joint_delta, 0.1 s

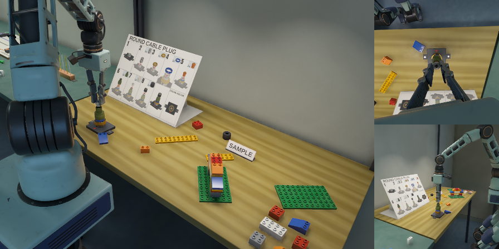R joints -53 35 -20 96 15 52 18, 438 317 131, -1 0 -100, -15 99 0, 21. Torso joints 334. Base. Camera -255 -509 661, 73 45 -52, 56 -83 6

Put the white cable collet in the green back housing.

R496505495502507494524496
